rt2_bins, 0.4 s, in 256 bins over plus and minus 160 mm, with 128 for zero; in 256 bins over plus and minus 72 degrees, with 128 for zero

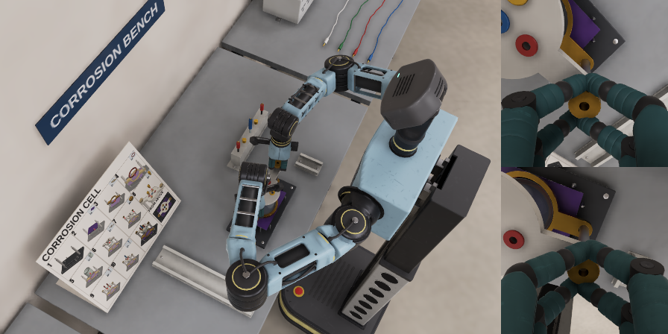R 363 34 1013, -1 0 -100, 43 -90 0, 0, tips 19 -1 126, 19 6 131, -19 -1 127, -19 -9 132. L 345 221 1015, 0 0 -100, -75 66 0, 0, tips 19 6 130, 19 -4 129, -19 -10 132, -19 -1 126. Base. Camera 49 750 2329, 25 -43 -87, -84 -54 3

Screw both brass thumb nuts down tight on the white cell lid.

0 129 128 128 128 127 121 214 128 116 133 128 147 137 128 148 136 128 109 136 128 129 128 128 128 121 218 128 141 133 128 111 136 128 111 136 128 148 136 128 128 128
